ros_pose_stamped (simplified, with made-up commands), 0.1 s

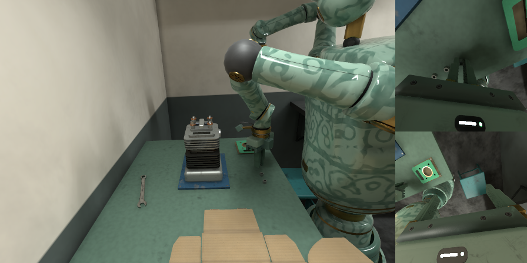R 301 -412 297, 0 0 -100, 0 -100 0, 110. L 305 -43 26, 0 0 -100, -61 -79 0, 12. Base. Camera 380 678 458, 20 -90 -38, -98 -19 -6
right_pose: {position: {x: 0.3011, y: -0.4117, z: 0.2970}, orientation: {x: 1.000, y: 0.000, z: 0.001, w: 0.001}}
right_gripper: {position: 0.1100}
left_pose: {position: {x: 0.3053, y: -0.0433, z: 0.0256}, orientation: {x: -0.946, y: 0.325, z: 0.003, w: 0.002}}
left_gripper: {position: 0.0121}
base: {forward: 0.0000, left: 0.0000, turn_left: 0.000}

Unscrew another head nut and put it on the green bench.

right_pose: {position: {x: 0.3011, y: -0.4116, z: 0.2973}, orientation: {x: 1.000, y: 0.000, z: 0.001, w: 0.001}}
left_pose: {position: {x: 0.3052, y: -0.0435, z: 0.0144}, orientation: {x: -0.946, y: 0.323, z: 0.000, w: -0.002}}
left_gripper: {position: 0.0001}
